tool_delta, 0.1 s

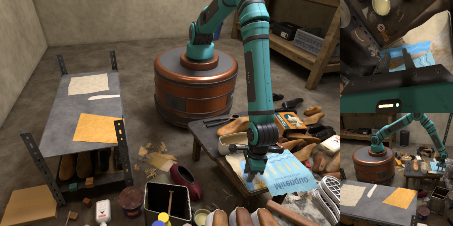R 317 723 562, 0 100 0, 3 0 100, 33. Camera 777, 0 59 81, 100 0 0

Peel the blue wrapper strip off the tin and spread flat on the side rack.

R500501505500500500500
